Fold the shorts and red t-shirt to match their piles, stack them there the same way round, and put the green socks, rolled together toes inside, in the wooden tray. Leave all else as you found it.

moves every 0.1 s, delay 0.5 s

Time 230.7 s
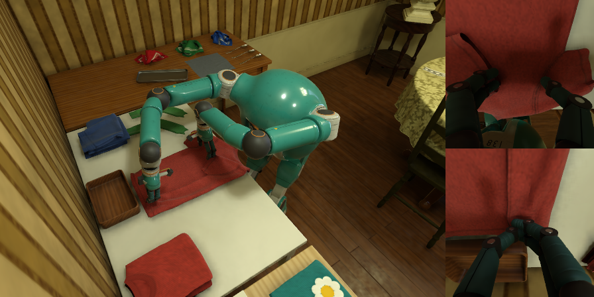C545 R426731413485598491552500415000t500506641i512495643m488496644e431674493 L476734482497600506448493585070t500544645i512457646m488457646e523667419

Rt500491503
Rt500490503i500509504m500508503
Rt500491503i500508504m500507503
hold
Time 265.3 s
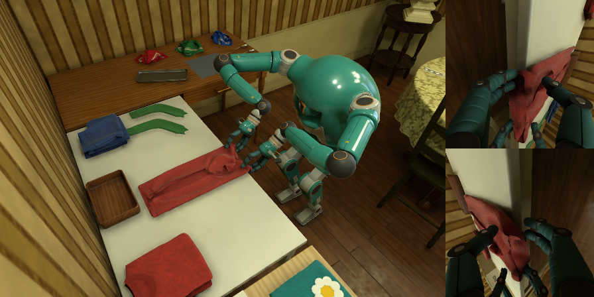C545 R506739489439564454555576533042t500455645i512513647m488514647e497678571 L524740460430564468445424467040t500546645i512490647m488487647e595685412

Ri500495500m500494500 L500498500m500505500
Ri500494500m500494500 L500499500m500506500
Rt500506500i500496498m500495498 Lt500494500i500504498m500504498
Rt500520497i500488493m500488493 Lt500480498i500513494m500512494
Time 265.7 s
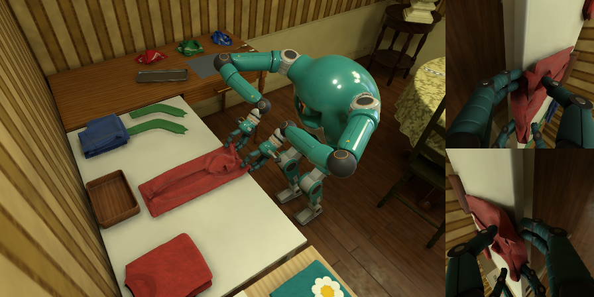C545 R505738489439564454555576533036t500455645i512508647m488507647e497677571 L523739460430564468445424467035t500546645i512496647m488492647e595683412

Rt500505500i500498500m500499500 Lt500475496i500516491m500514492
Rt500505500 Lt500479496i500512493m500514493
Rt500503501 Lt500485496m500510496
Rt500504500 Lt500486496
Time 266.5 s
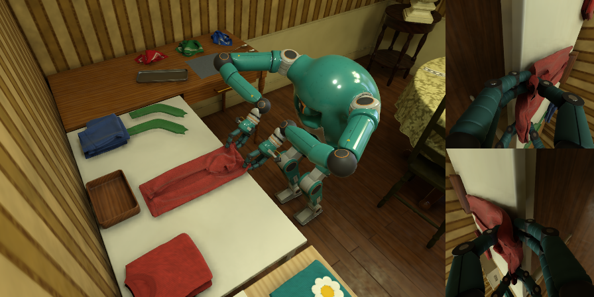C545 R505738488439564454555576533016t500466645i512500646m488499646e497677572 L523739460430564468445424467001t500527643i512510642m488509641e595683412

R500499500t500504500 Lt500482494i500510494m500510494
Rt500504500 L500499500t500481493i500510493
Rt500504500 Li500511493m500511493
R499499500t500504500 L500499500t500480492
Rt500504500 L500499500t500479492i500512492m500512492
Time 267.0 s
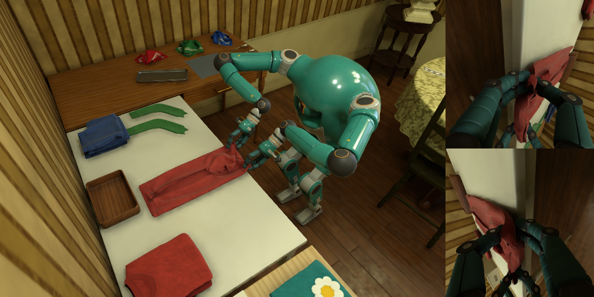C545 R505738488439564454555576533011t500472645i512500647m488500647e497677572 L523739460430564468445424467000t500526644i512509642m488509642e595683412

R500499500t500504500
Rt500505500 L500499500t500478491m500513491
R500499500t500505500
Rt500505500 Lm500513492
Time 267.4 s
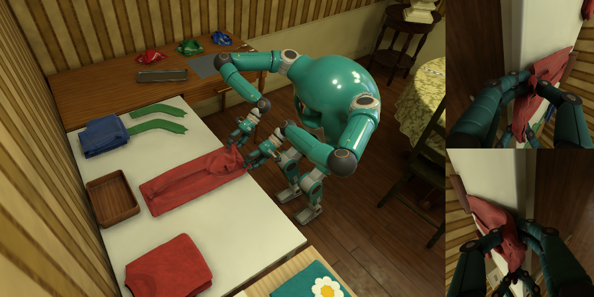C545 R505737488439564454555576533006t500476645i512500647m488500647e497677572 L523739460430564468445424467000t500526644i512509642m488509642e595683412

Rt500505500 L500499500
R500499500t500506500
Rt500507499
Rt500508499 L500499499
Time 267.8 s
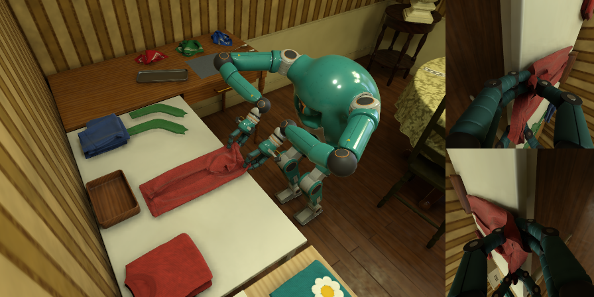C545 R505737488439564454555576533002t500481646i512500647m488501647e497676572 L523738460430564468445424467000t500525644i512509642m488509642e595683412

Rt500513494i500490495m500490495
R500499500t500524488i500482490m500481490
Rt500532480i500475484m500475484
Rt500531482i500476485m500476485
Rt500530482
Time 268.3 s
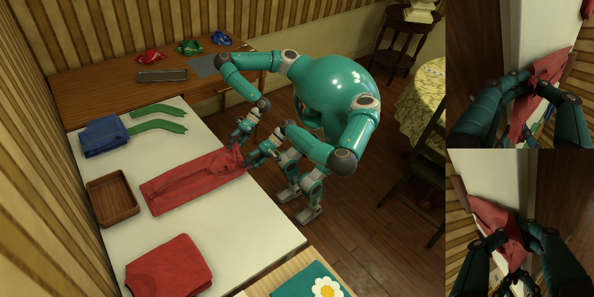C545 R505737488439564454555576533001t500484647i512502647m488502648e497676572 L523738460430564468445424467000t500525644i512509642m488509642e595682412

hold
hold
hold
hold
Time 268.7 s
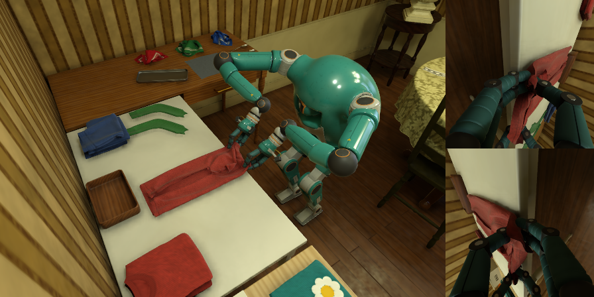C545 R505736488439564454555577533000t500487645i512500646m488501647e497676572 L523738459430564468445424467000t500525644i512509642m488509642e595682412

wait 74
R499495500501500497500 L499495500502500498500
R499488500503500494500 L499490500504500495500
R498482499505500492500 L499486500505500492500
R498479498506500490500i500477486 L500484500506500489500
R497478498507500489500 L499481499507500489500
R496479498507500489500 L499481499507500489500e504479500
R496482498507500489500 L498483500507500489500
R496485498507500489500 L498485499507500489500
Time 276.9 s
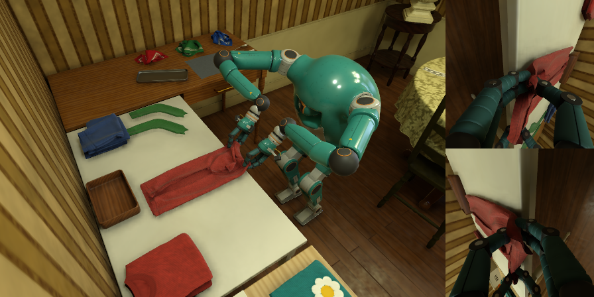C545 R505733488443569456560572535000t500487645i512500646m488500647e497671574 L523735459434569470441428464000t500525644i512509642m488509642e596679412

R496487497507500489500 L497488498508500488500
R495487497507500489500 L496487498507500489500
R495488497507500489500 L495487498507500489500i500513491
R494489496506500489500 L495487497507500489500
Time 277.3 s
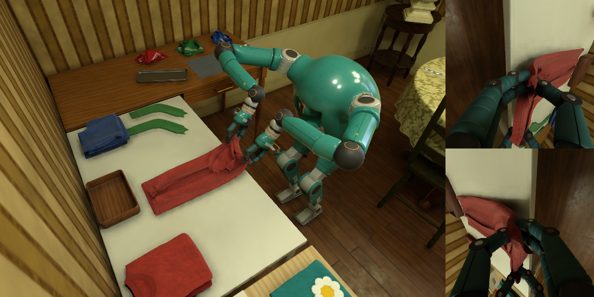C545 R504724488455581463570558542000t500487645i512500646m488501647e499663576 L523728459446581478430442458000t500525643i512509642m488509642e598670412

R493489495506500489500e503494490 L494486497507500489500
R493489496507501489500 L494487497506500489500
R494491497506501491500 L495490497505500491500e493494506
R496493497503500494500 L496492498504500494500
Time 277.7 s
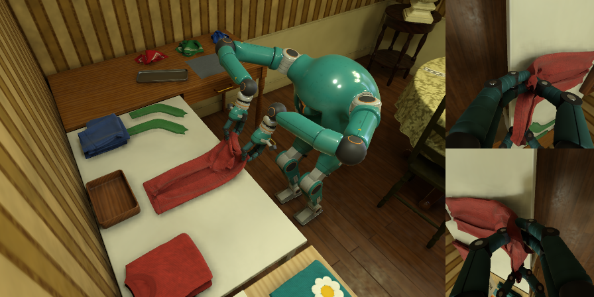C545 R502719487470591472578540547000t500487645i512500646m488501647e500660575 L522722459461591487422460453000t500525643i512509642m488509642e597667413

L498496499
R500500500501500499500
L500500500500500500500
hold
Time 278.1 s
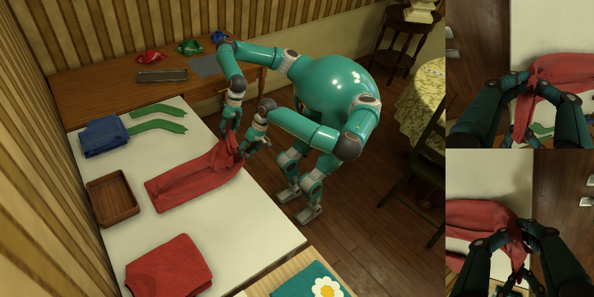C545 R500714486486597482584522550000t500488645i512500646m488501647e501659570 L520717458477597496416478450000t500525643i512509642m488509642e593665416

hold
hold
R497496499 L498496498
R493492496501500499500 L495491496501500499500
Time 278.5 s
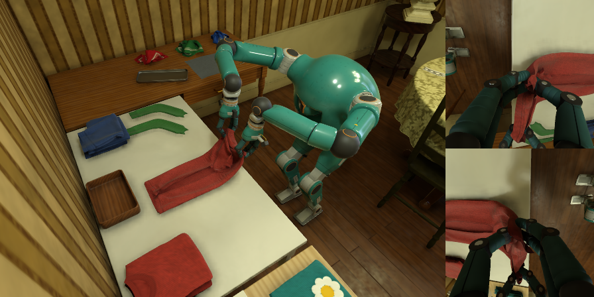C545 R499713485490598484585517550000t500488645i512500646m488501647e501659569 L519715457481598499416483449000t500525643i512508642m488509642e593665416

R490488494501500498500 L491487495502500498500
R488486493501500498500 L488486493502500497500
R487485492502500498500 L487485492501500497500
R486486491502500497500 L486485492501500498500
R486488491502500497500 L486487492501500498500
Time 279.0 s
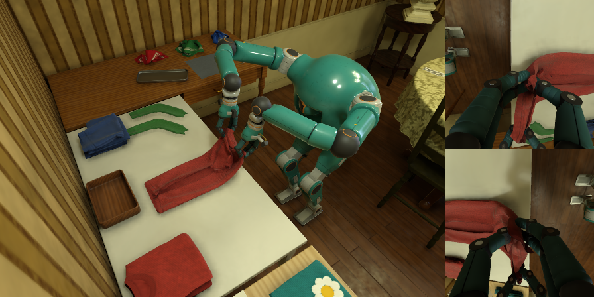C545 R498711484490598484585516550000t500488645i512500646m488501647e501658568 L518714456481598499415483449000t500525643i512508642m488509642e592664417

R485489491501500498500 L485488491501500498500
R484489490501500498500 L484489490501500498500
R484490490501500498500 L484490490502500498500
R483491489502500498500 L484491490502500497500
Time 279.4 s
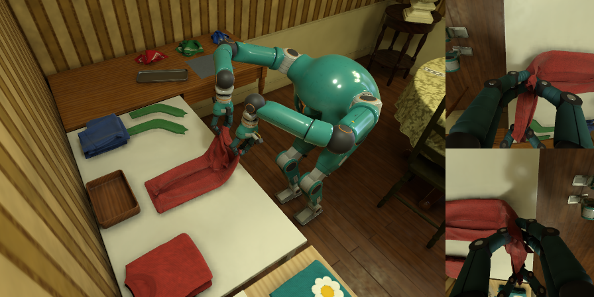C545 R493705481495599487585512551000t500488645i512500646m488501647e502657563 L513707453485599502415488449000t500524643i512508642m488509642e588662421

R483492490 L484491491
R486494492501500499500 L486494492500500499500
R490496494501500499500 L490496494500500499500
L495498497
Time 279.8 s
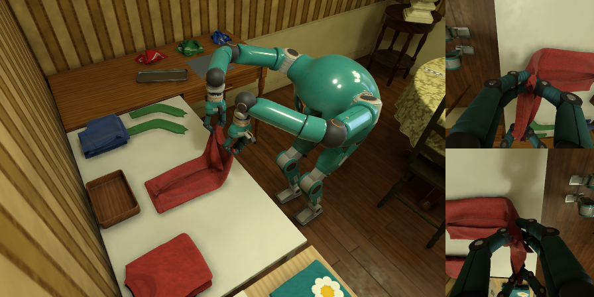C545 R486701477499599489586507551000t500488645i512500646m488501647e505657555 L506703449489599504415493449000t500524643i512508642m488509642e583661426

R498500499 L499499499500500500500
hold
R500500500
hold
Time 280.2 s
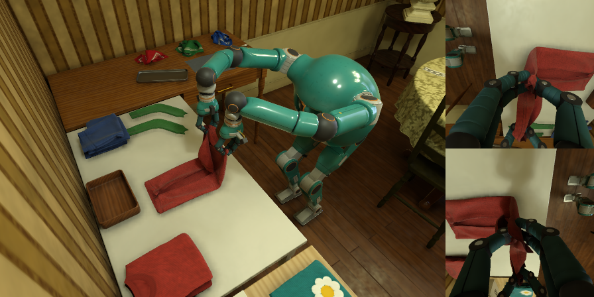C545 R480698474501600491586504551000t500488645i512500646m488501647e508657546 L500700446492600505414496449000t500524643i512508642m488509642e577660433

hold
hold
hold
R501500501 B501500500
R502500501 L501500501
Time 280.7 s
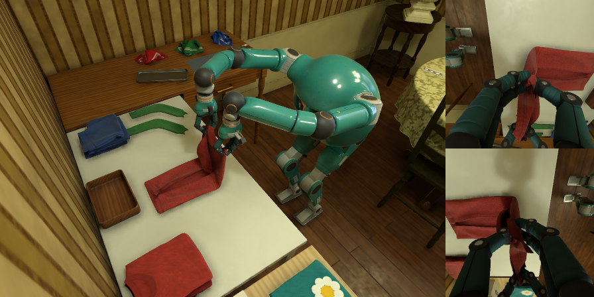C545 R480698474501600491586504551000t500488645i512500646m488501647e509657546 L500700446492600505414496449000t500524643i512508642m488509642e577660433

R502500501 L502500502 B502500500
R503500502 L503500502 B504500500
R503500502 L504500502 B505500500
R503501503500500499500 L504501502 B505500500
R505500503 L505500503 B506500500
R507499504 L506499504 B507500500
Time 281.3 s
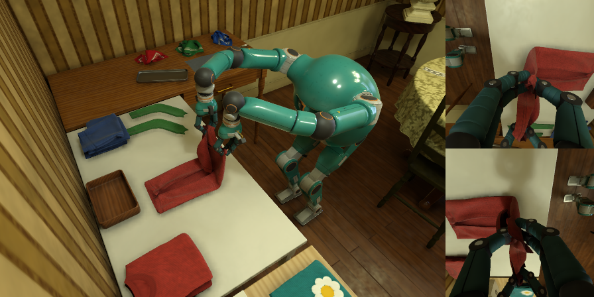C545 R480698474501600491586504551000t500488645i512500646m488501647e508657546 L500700446492600505414496449000t500524643i512508642m488509642e577660432

R507500504e498496508 L507500504 B508500499
R507501505 L507501504501500499500 B509500499
R508500505 L508500505 B509500500
R509499505 L509500505 B510500500
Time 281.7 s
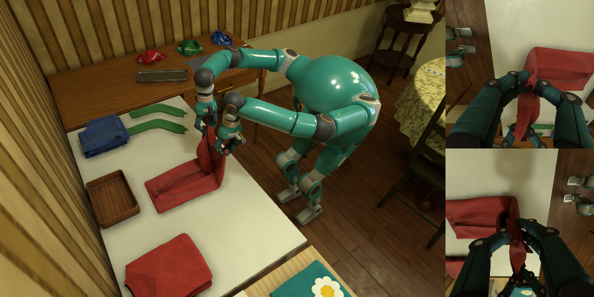C545 R480698474502600491586503551000t500488645i512500646m488501647e505657547 L500700446492600505414496449000t500524643i512508642m488509642e576660429

R510500505 L510500506 B511500500
R510500506 L510500506 B512500500
R510500507 L510500506 B512500500
R511500507 L511500507 B513500499
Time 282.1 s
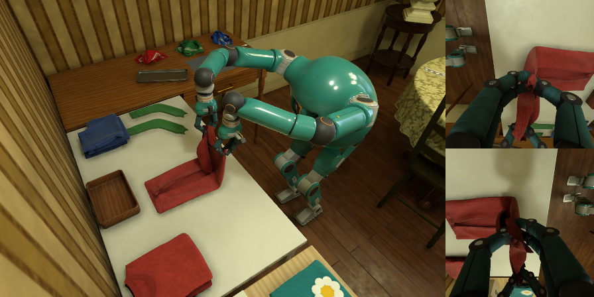C545 R480698474501600491586504551000t500488645i512500646m488501647e500656549 L500700446493600506414497449000t500524643i512508642m488509642e575660425

R512500507 L512500507 B514500499
R513500507 L512501507 B515500500
R512500507e499496510 L512501507 B515500500
R513500508e499495510 L514500508 B515501500
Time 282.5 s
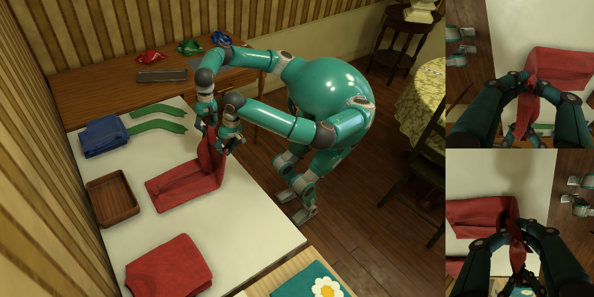C545 R480698474501600491586504551000t500488645i512500646m488501647e495656551 L500700446493600506414497449000t500524643i512508642m488509642e574660419

R514500509 L514499508 B515501500
R514500508 L514499508 B516500500
R514500508 L514501509 B517500499
R514500509 L514500509 B517500499
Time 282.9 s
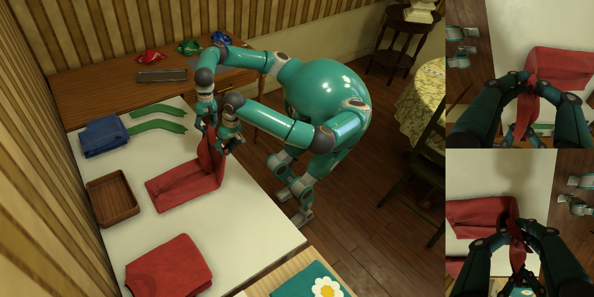C545 R480698474501600491586504551000t500488645i512500646m488501647e489655552 L500700446492600506414497449000t500524643i512508642m488509642e571660413

R515500508 L514500508e508495496 B517500499
R515499509 L515500508 B517500500
R515499509 L515500509 B517500500
R515500509e501494508 L515500509 B517500500
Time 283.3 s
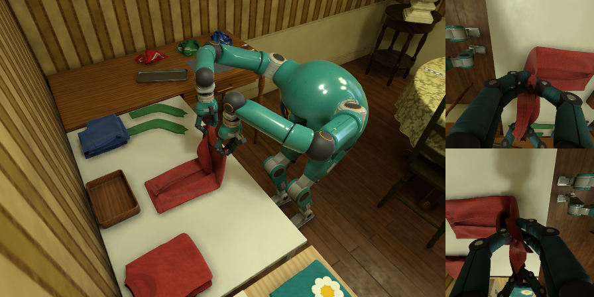C545 R480698474501600490586504551000t500488645i512500646m488501647e482654553 L500700446492600506414496449000t500524643i512508642m488509642e568659407

R515500509501500499500 L515500509 B517500499
R515500509 L515500509500500499500 B517500499
R515500509 L514500509 B517500500
R515500509 L514500509 B518500500
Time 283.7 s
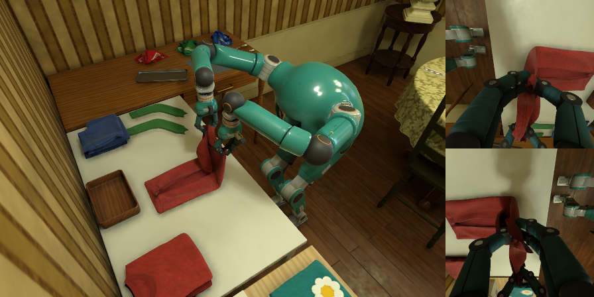C545 R480698474501600490586504551000t500488645i512500646m488501647e475653553 L500700446492600506414496449000t500524643i512508642m488509642e565658401

R514500509 L515500508 B517500500
R514500508 L515500508 B517500499
R514499508 L514500509 B516500499
R514499508 L513500509 B516500500
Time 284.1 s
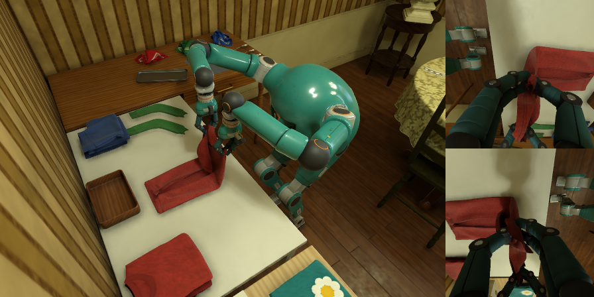C545 R480698474501600491586503551000t500488645i512500646m488501647e469652553 L500700446493600506414497449000t500524643i512508642m488509642e561657396

R514500508 L513500508 B516500500
R513500508 L513499507 B516500500
R512500508e502494506 L513500507 B515500499
R512500508e502494506 L513500508 B514500499
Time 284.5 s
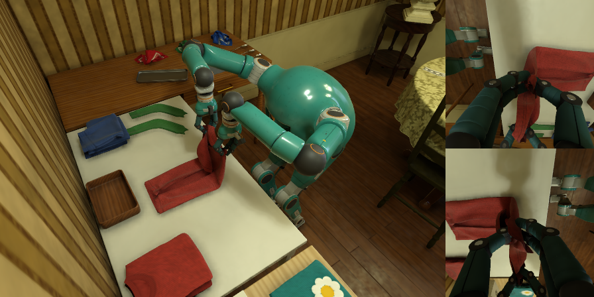C545 R480698474501600491586503551000t500488645i512500646m488501647e463651551 L500700446493600506414497449000t500524643i512508642m488509642e557656391

R512500508 L512500508 B513500500
R512500506 L511500507500499500500 B513500500
R511500506 L511500506 B513500500
R510500506 L510500505 B512500500
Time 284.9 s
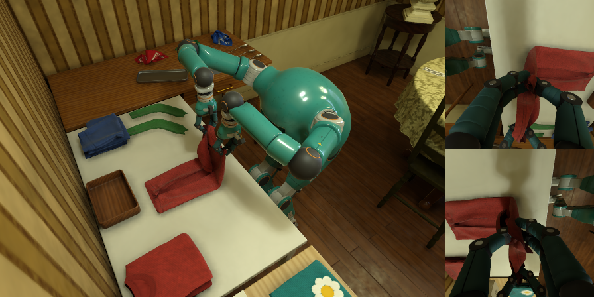C545 R480698474501600491586503551000t500488645i512500646m488501647e457650550 L499700446493600506414497449000t500524643i512508642m488509642e553656387

R509500506 L509500506 B511501500
R509499506 L509500506 B510501499
R508499505 L509500505 B510500499
R508500504 L508500504 B509500500
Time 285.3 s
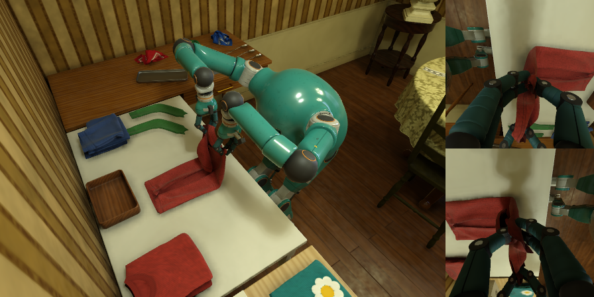C545 R480698474501600491586503551000t500488645i512500646m488501647e453649549 L500700446493600506414497449000t500524643i512508642m488509642e549655384

R507500504 L506500504 B508500500
R506500504 L506500503 B507500500
R506500504 L506499503 B506500500
R504500503 L505500503 B506500500
